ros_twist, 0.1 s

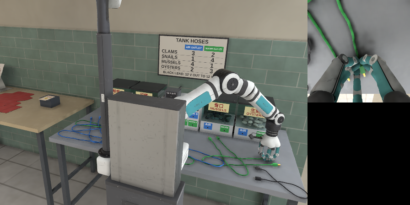R 498 -486 15, 1 0 -100, 61 -79 1, 13, tips 0 -12 145, 12 -1 145, 12 12 146, -12 7 145, -4 -2 141. Base. Camera -824 -307 751, 88 34 -34, 37 -93 2

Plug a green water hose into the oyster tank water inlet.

twist: {linear: {x: 0.040, y: 0.010, z: 0.084}, angular: {x: 0.00, y: 0.00, z: 0.57}}
gripper: {position: 0.000}
thumb: {thumb_x: 0.000, thumb_y: -0.023, thumb_z: 0.020}
index: {index_x: 0.030, index_y: -0.010, index_z: 0.025}
middle: {middle_x: 0.017, middle_y: 0.019, middle_z: 0.023}
ring: {ring_x: -0.026, ring_y: 0.029, ring_z: 0.034}
little: {little_x: -0.029, little_y: -0.008, little_z: 0.029}
cmd_vel: {linear: {x: 0.000, y: 0.000}, angular: {z: 0.00}}
